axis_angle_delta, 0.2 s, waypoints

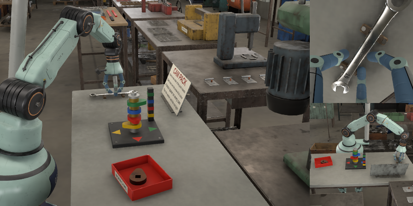R 305 503 22, 1 -12 -99, -2 99 -12, 35, tips 0 -34 146, 19 10 147, -18 11 147. Base. Camera 186 -1155 640, 17 91 -38, 98 -19 0

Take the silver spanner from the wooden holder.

position: 0.1 -0.1 -0.1; rotation: 0.75 -0.61 -0.26 0.1; gripper: 2.9; thumb: 0.0 0.8 0.1; index: 0.0 0.0 0.0; middle: 0.0 0.0 0.0
base: 0.0 0.0 0.0
